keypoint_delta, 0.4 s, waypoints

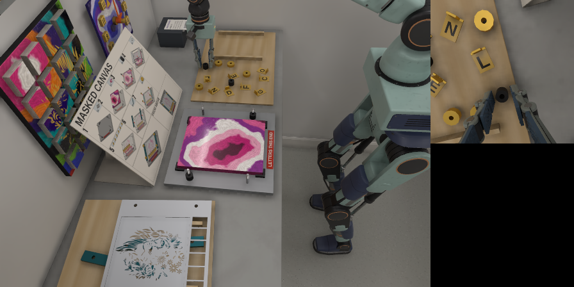R -86 763 1010, 0 100 0, -99 0 13, 32. Base. Camera 799, -5 78 62, 100 6 0

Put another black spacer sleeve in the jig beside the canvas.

R500501500481499503519499497 B500500500
